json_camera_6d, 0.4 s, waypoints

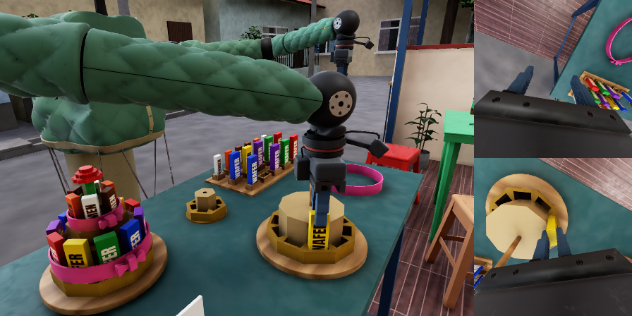R 149 105 526, 4 94 34, -3 34 -94, 15. L 398 -286 1108, 4 94 34, -48 32 -82, 74. Base. Camera 391, -4 -94 -34
{"right": {"position": [0.149, 0.105, 0.526], "rotation": [0.999, -0.028, -0.044, -0.032, 0.339, -0.940], "gripper": 0.015}, "left": {"position": [0.398, -0.286, 1.108], "rotation": [0.877, 0.134, -0.461, -0.479, 0.317, -0.818], "gripper": 0.074}, "base": [0.000, 0.000, 0.000]}

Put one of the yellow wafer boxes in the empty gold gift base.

{"right": {"position": [0.149, 0.107, 0.527], "rotation": [0.998, -0.024, -0.052, -0.041, 0.339, -0.940], "gripper": 0.010}, "left": {"position": [0.399, -0.286, 1.108], "rotation": [0.877, 0.134, -0.462, -0.479, 0.317, -0.818], "gripper": 0.074}, "base": [0.000, 0.000, 0.000]}
